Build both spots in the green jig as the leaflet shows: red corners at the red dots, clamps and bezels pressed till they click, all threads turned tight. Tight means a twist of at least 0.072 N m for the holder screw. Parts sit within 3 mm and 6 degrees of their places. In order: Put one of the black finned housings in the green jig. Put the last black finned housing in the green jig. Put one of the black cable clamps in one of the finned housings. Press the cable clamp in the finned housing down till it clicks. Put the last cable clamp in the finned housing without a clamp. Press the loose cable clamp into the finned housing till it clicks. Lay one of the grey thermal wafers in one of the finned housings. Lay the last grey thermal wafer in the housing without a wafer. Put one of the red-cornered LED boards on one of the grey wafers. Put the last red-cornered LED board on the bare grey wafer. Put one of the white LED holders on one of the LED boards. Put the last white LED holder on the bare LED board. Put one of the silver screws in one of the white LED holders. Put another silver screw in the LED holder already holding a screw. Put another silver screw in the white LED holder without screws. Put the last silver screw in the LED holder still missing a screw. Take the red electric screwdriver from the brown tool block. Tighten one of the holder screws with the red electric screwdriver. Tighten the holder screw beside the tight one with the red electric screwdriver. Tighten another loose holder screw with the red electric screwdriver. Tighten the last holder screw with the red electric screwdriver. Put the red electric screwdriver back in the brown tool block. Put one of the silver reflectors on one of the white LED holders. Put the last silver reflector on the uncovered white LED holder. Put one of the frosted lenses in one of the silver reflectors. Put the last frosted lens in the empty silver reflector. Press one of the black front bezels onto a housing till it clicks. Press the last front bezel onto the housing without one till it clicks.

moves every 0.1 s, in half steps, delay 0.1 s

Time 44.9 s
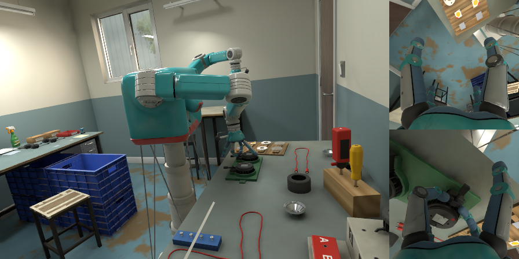C513 R541603529504599490555506584027t500480610i583500618m500520611r410500614e538517470 L562532611500600500480500402126t500573623i573500623m500427623r427500623e514482666

Rt500503499m500496498
Rt500502500m500497499r499500499
R498500500t500501500m500499500r501500500
Rt500499500m500501500r501500500
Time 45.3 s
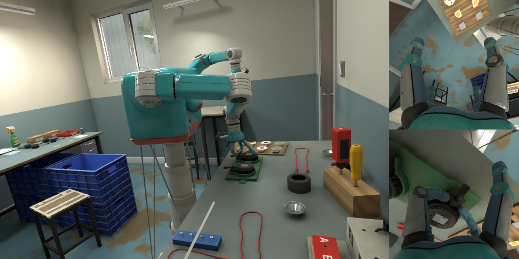C513 R541603529503599490555507583027t500480611i583500618m500520611r410500614e538517470 L562532611500600500480500402126t500573623i573500623m500427623r427500623e514482666

Rt500498499m500502500
Rt500496499m500504500r499500499
Rt500496500m500505500
Rt500497500
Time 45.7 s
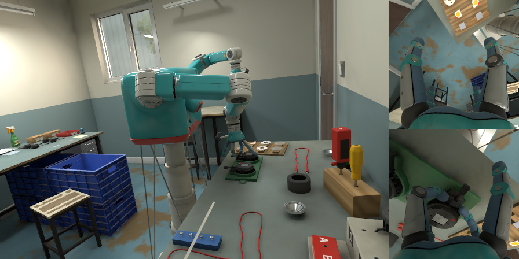C513 R541603529504599490555507583032t500477610i583500618m500522611r410500614e538517470 L562532611500600500480500402126t500573623i573500623m500427623r427500623e514482666

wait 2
Rr499500499
hold
Rr498500499
hold
